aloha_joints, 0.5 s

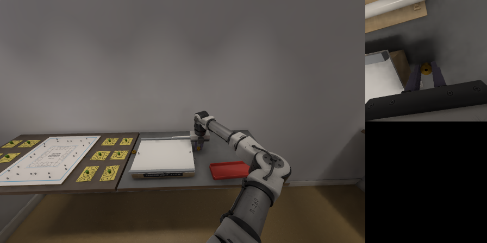R joints 51 91 -91 83 -88 88 -152, 818 -91 32, 0 1 -100, 7 -100 -1, 25. Torso joints 627. Base. Camera 259 1 590, 84 1 -54, 1 -100 0
[0.885, 1.588, -1.596, 1.453, -1.545, 1.544, -2.647, 0.22, 0.627, 0.000, 0.000, 0.000]

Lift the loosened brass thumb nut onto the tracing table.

[0.883, 1.549, -1.603, 1.449, -1.583, 1.531, -2.649, 0.00, 0.627, 0.000, 0.000, 0.000]
